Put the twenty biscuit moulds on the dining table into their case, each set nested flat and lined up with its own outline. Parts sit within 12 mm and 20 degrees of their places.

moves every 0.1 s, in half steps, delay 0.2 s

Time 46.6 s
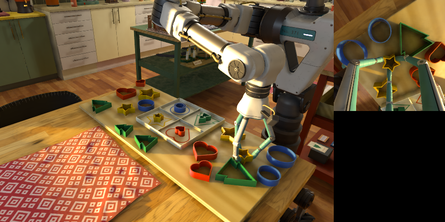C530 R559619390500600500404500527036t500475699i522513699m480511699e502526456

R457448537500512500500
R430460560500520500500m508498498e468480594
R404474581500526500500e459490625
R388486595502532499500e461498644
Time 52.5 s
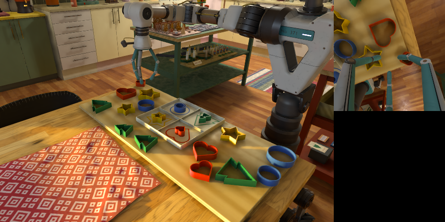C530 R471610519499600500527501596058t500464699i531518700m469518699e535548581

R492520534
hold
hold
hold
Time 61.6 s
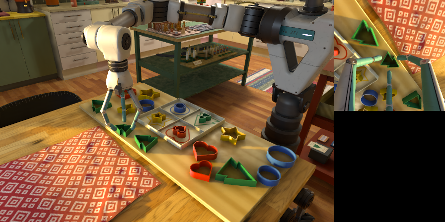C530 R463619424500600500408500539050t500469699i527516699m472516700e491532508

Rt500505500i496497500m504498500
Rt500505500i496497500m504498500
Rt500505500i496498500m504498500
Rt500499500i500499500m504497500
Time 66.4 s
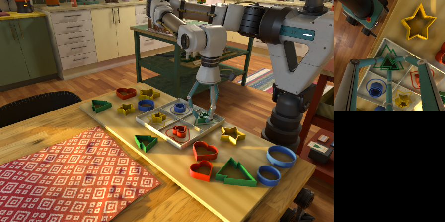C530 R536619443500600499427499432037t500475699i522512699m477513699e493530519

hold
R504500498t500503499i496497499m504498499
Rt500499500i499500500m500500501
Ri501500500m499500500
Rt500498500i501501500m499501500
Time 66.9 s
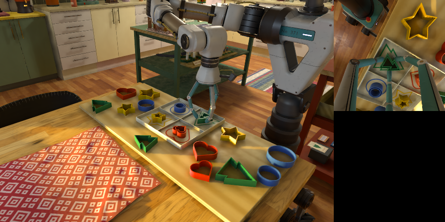C530 R536619443500600499427499432038t500475699i522512699m477513699e493530518

R503500501t500498500i502501500m498501499
R503496501t500497500i503501500m498501500
R503478501t500492500i507504500m493504500
R503458497t500492500i507505500
R506446489
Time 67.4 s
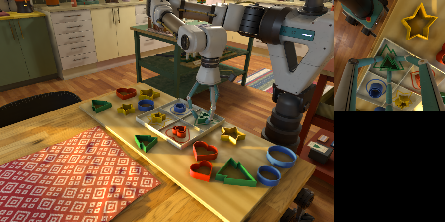C530 R536619443500600499427499432045t500471699i525514699m474515699e493529519

R514446477
R526458448
R538474419i501500500e491476400
R550488390e494476362
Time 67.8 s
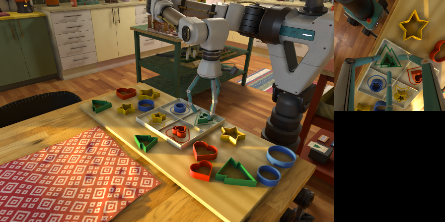C530 R537611440500600498427499432059t500464699i531518699m469518699e493525515

R559494371e503482341
R565498360500500500500e514490332
R568498357500500500500e525496336
R568498357e537498344
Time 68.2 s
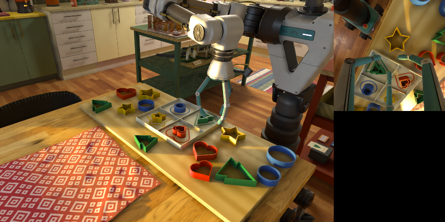C530 R547609419500600499427499432060t500464699i532518699m469518699e493521487

R568498357500500500500e545502353
R566498357e554506360
R565500360e562510368
R560504369
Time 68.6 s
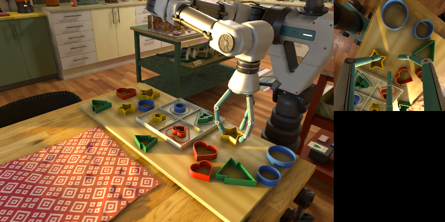C530 R557609397500600500427500432060t500464699i532518699m469518699e502521460

R555510384
R542520409
R532526437
R518520464
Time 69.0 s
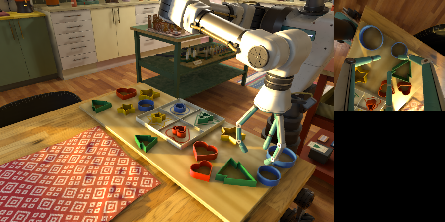C530 R567610375500600501427501432060t500464699i532518699m469518699e513524441

hold
hold
hold
hold
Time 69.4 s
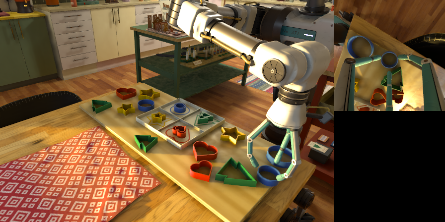C530 R570614369500600500427500432060t500464699i532518699m469518699e515526437

R503520501t500496500i503502500m496502500
R503538501
R503542501
R502530499
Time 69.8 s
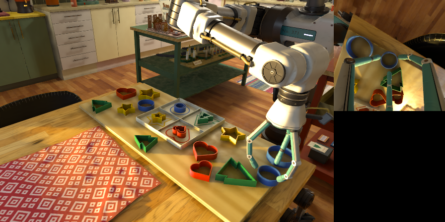C530 R570616369500600500427500432065t500461699i534520699m466519699e515527437

hold
hold
hold
hold
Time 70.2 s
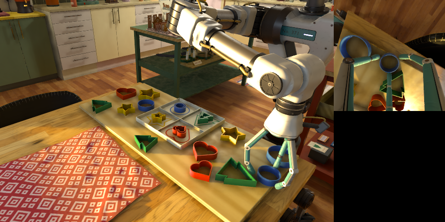C530 R570620369500600500427500432067t500460699i535520699m465520699e515529437

R502500499t500505500i496498500m504498500
R502502499
Rt500505500i496498500m504498500
Rt500505500i496498500m504498500
Ri496498500m504498500
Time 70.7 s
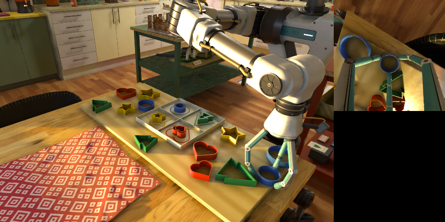C530 R570621369500600500427500432058t500465699i531518699m469518699e515530437

R503496501t500501500i499499500m501499500
R503484501t500504499i494496499m506496499
R503468501t500506499i491494498m509495498
R498452510500502500500t500507499i490494498m510494498
R491444521500504500500i491495498m509495498
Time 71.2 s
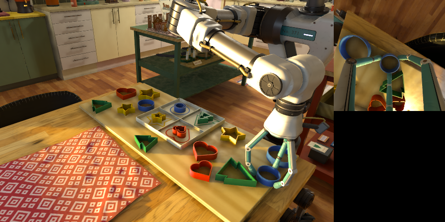C530 R570620369500600500427500432055t500467699i530517699m470517699e515529437

R475448549500508500500e469466550
R456460577502512499500e455468573
R440474605502516499500
R431486624502520499500
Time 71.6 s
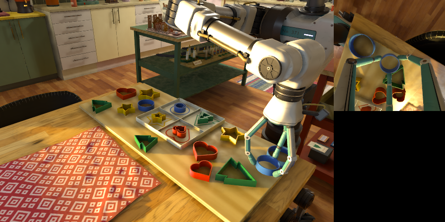C530 R567611374500600499425499434054t500467699i529517699m470517699e510523444

R424494636501522502500
R423498638501522502500
R423498638503522501500e449500658
R423498636502522499500e464498663
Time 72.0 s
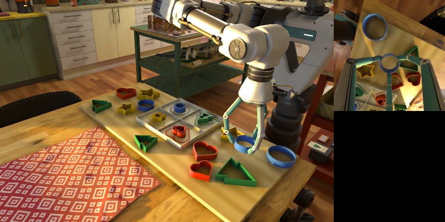C530 R554609395500600499418499443054t500467699i529517699m470517699e498521467

R423498636502522499500
R423498638503522501500
R423498638503522501500
R423498638503522501500
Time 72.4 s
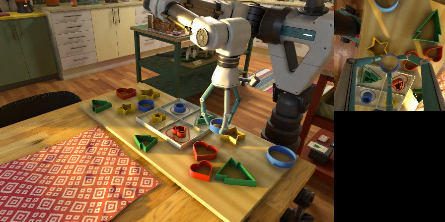C530 R540609419500600499411500454054t500467699i529517699m470517699e492521497

R423498638503522501500e530530687
R424498636503522501500e546530682
R432500624503520501500e554532666
R441502607502518499500e557534637
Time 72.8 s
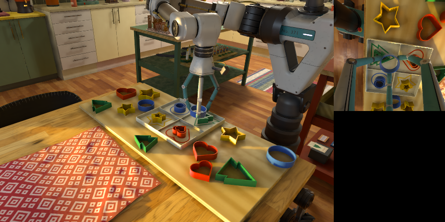C530 R526609443500600499406500467054t500467699i529517699m470517699e496526529

R457508579503514501500
R473510550
R488508524501504502500
hold
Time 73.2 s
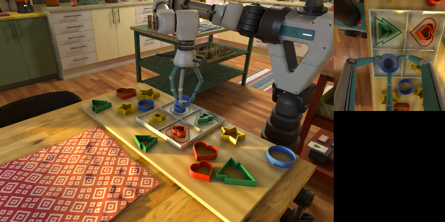C530 R515610460500600500403500476054t500467699i529517699m470517699e504531548

hold
hold
hold
R504506498
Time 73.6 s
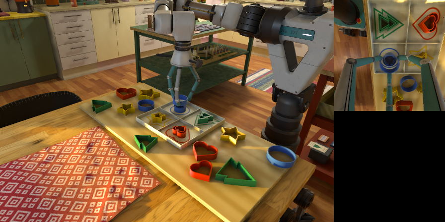C530 R514611462500600500403500477054t500467699i529517699m470517699e505532550

R504516498498500501500
R506522500
R504524500
R504526500m508494498
R502528499
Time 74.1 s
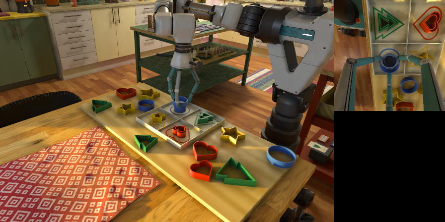C530 R514614462500600499403499477054t500467699i529517699m470517699e505533550

R502522499
R502516499
R503508501
hold
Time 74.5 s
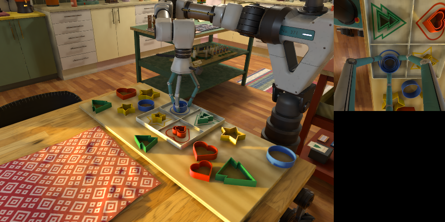C530 R514619462500600499403499477054t500467699i529517699m470517699e504534550

hold
R502498499
hold
hold
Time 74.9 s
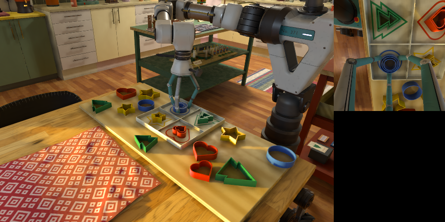C530 R514620462500600499403499477054t500467699i529517699m470517699e504535550

Rt500503499i496498499m504497499
Rt500499500i500500501m500500501
R502500499i501500500m499501500
Rt500499500i501501500m499501500
Rt500498500i502501499m498501499
R504494498t500497500i502501500m498501500
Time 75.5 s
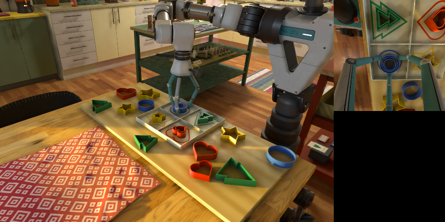C530 R514620462500600499403499477058t500465699i531518700m468518699e504535550

R504478498t500494500i505503500m496502500
R502458499i504502500
R493446499500504500500
R478444498500510500500m499501500
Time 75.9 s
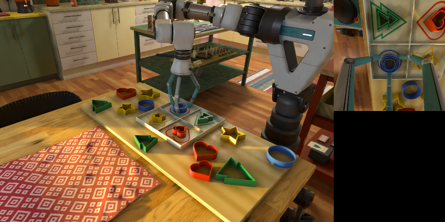C530 R514617462500600499403499477067t500460699i535520699m465520699e504534550

R447456498500522500500
R414472497500534500500e503492503
R381486496502546499500e497490493
R360494496503554501500
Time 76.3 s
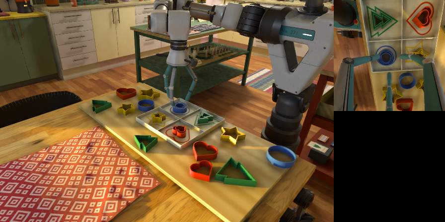C530 R504609462500600499400500491069t500459699i535521699m464520699e505533551

R349496496501558502500
R347498497501558502500
R355502496501556502500
R370508496501550502500
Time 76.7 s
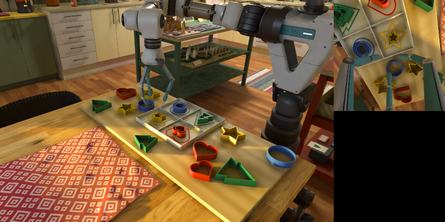C530 R478609460500600500403500525069t500459699i535521699m464520699e503531547

R401518496499538503500
R432524498499526503500e488500477
R463520500499516503500e491502484
hold
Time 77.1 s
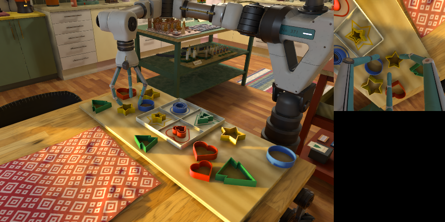C530 R461613460501600500411501546069t500459699i536521699m464520699e499532540

hold
hold
hold
hold
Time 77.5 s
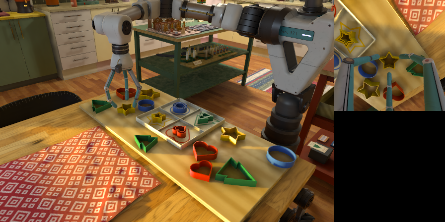C530 R459613460500600500412500548069t500459699i536521699m464520699e499532540

hold
hold
R504496500
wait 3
R504518498t500503500i498499500m502499500
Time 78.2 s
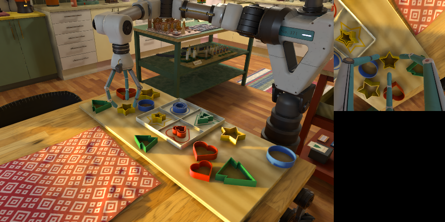C530 R460613460500600500412500548069t500459699i536521699m464520699e499532540

R502536499t500505500i496498500m504498500
R503542501t500505500m504498500
R502530499t500505500i496497500m504498500
Rt500505500i496497500m504498500
R504504498t500505500i496497500m504498500
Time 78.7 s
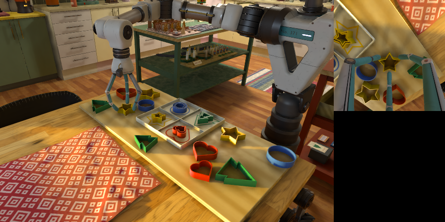C530 R460619460500600500412500548060t500464699i532519699m468519699e499534539

Rt500505500i496498500m504498500
Rt500505500i496498500m504498500
Rt500505500i496498500m504497500
R503494501t500499500i496498500m500499500
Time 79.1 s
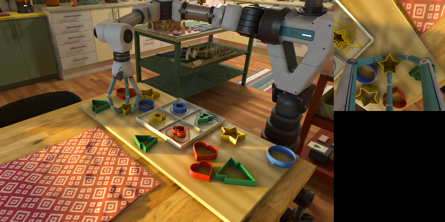C530 R460620460500600500412500548048t500471699i527515699m473516699e499534539

R503482501t500499500i496498500
R504468498500498500500t500504499i498499499m504498499
R512450493500496500500t500509498i493496498m510495498
R524442486500492500500i492496497m511494497
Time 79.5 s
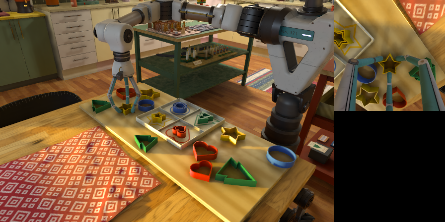C530 R460619460500600500412500548046t500471700i524513700m472516700e499533540

R549446473502482499500i492496498m510492497
R577458457502470499500i493498498e498480490
R605474439500460500500i494500499m509493498
R620488430500454500500i494500499
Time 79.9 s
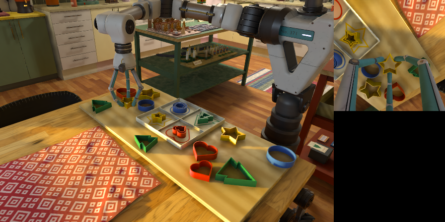C530 R466610456500600500408500539041t500475699i522511698m473516699e499531539

R621498432500454500500
R609502439500458500500
R581506455500470500500
R553510471499480498500e493498477
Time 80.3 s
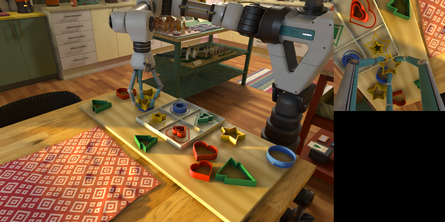C530 R486609445499600500401499513041t500475699i521512698m473516700e497529533

R526508485
R513504495i494501499
hold
hold
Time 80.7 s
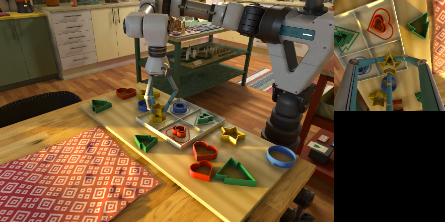C530 R493611441500600500400500505041t500475699i521512698m473516700e496528529

hold
R506498498503496501500
R507500495507492501500
R507506495507492501500
